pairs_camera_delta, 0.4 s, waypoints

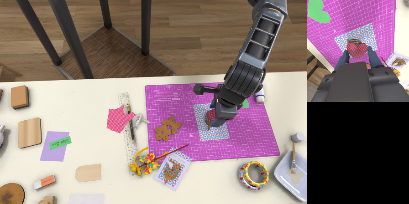R 208 44 726, -4 45 89, -7 89 -45, 58. Camera 726, 4 -44 -90

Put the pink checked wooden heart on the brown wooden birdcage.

position x=+0 y=+3 z=+6 rotation rx=+0.0 ry=+0.1 rz=-0.2 grip=-5
